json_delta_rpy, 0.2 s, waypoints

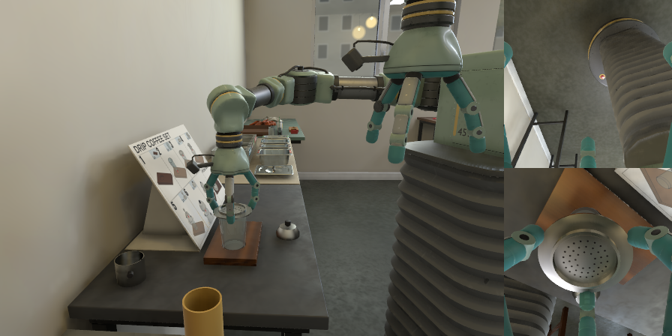R 616 -141 111, -1 0 -100, -17 -99 0, 86, tips 0 -54 147, 43 24 146, -44 24 147. L 385 158 306, 0 0 -100, 18 -98 0, 142, tips 0 82 147, 71 -41 147, -71 -41 147. Base. Camera 684 547 386, -16 -95 -25, -98 17 -2

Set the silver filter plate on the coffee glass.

{"right": {"position": {"x": 0.2, "y": 0.0, "z": -5.3}, "grip": 0.50, "thumb": {"thumb_x": 0.0, "thumb_y": 7.9, "thumb_z": -0.1}, "index": {"index_x": -14.7, "index_y": -5.5, "index_z": -2.0}, "middle": {"middle_x": 15.1, "middle_y": -6.9, "middle_z": -1.7}}, "left": {"position": {"x": -0.2, "y": -0.2, "z": 0.1}}}
